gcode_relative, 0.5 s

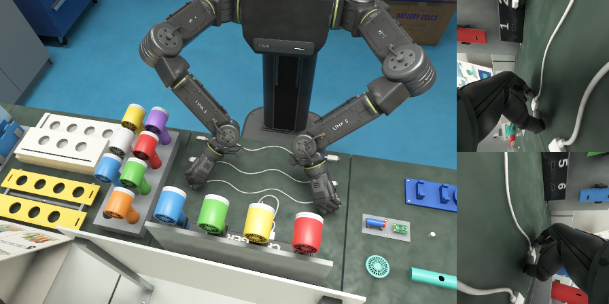R 573 -206 801, -1 -65 -76, 100 -2 0, 6, tips 14 25 90, 15 51 91, 6 36 56, -8 34 51, -18 33 46. L 580 218 802, 2 64 -77, -100 2 -1, 15, tips 13 -14 90, 16 -47 91, 5 -37 62, -8 -34 56, -18 -33 50. Base. Camera 1002 109 1701, -51 -21 -83, -24 97 -10

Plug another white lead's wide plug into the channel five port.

T1 G91 G1 X0.0 Y0.0 Z0.0 A0.0 B0.0 C0.0 S0.0
T1 M100 (middle) 0.0 0.5 -2.6
T1 M100 (ring) -0.1 -0.1 -2.4
T1 M100 (little) -0.3 1.2 -2.3
T2 G91 G1 X0.0 Y-0.1 Z-0.4 A0.0 B0.0 C0.0 S0.0
T2 M100 (thumb) 0.9 -7.8 -1.1
T2 M100 (index) 1.2 7.2 -2.1
T2 M100 (middle) 0.1 -0.2 -4.8
T2 M100 (ring) 0.0 0.1 -4.5
T2 M100 (little) 0.5 0.0 -3.2
